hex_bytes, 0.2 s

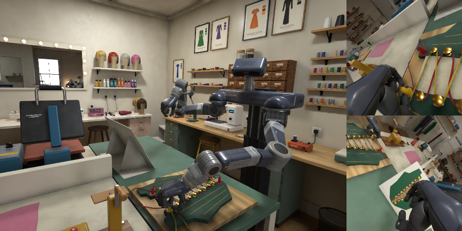R -27 214 1195, -14 98 10, -57 0 -82, 11, tips 18 28 107, 18 65 107, 6 43 74, -10 40 66, -21 39 60. L -3 460 641, -10 99 -2, 99 10 -11, 12, tips 16 -28 106, 18 -66 108, 7 -43 69, -10 -40 60, -22 -40 55. Base. Camera 1380, 0 17 99, 100 -3 0

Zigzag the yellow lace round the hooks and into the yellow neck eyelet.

800800800800800800E108008008008008008008008008008008008008008008007FD8007EF800800800E2B8008008008008008007FA7FE81680080080080380F82C800800800
